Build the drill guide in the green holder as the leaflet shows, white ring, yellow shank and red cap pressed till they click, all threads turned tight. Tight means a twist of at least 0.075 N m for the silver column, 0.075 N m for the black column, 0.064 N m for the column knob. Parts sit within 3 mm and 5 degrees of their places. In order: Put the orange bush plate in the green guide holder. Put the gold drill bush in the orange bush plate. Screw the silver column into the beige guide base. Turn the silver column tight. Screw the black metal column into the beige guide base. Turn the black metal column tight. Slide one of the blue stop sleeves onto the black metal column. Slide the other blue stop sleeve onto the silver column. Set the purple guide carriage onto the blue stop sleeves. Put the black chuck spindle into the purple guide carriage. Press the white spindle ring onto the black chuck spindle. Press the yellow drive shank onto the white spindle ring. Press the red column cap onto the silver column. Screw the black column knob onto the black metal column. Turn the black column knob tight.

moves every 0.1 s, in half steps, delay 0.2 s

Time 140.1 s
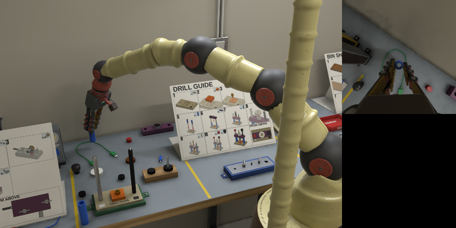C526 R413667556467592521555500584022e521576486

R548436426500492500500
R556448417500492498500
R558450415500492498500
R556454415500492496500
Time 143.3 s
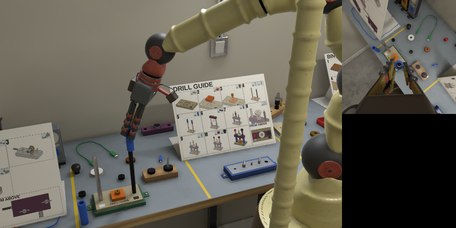C526 R466629474463592510529500596022e585526439

hold
R504498498
R504500498
hold
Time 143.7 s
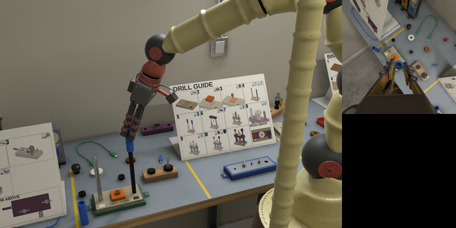C526 R465630474463592511529500596022e584526439

hold
R504500498500500498500
hold
hold
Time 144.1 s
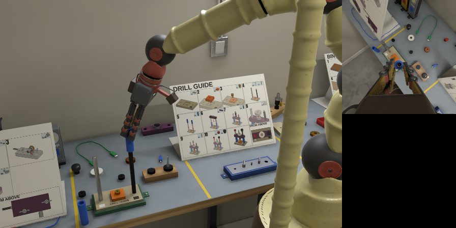C526 R465630474463592511529500596022e584527439

hold
R504506498
R504520498
R502546498
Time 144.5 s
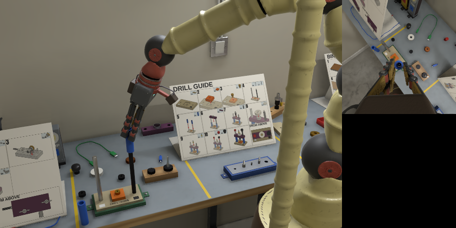C526 R465631474464592511529500596022e584527439

R502568498
R504584498
R504590498
R504592498
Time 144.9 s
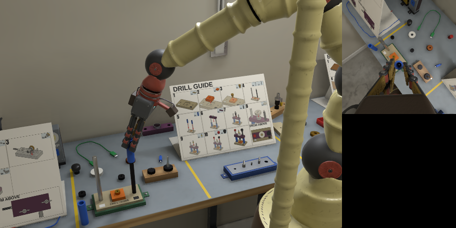C526 R465642474464593511529500596022e580528440

R504592498
R506582498
R506568498
R504546498
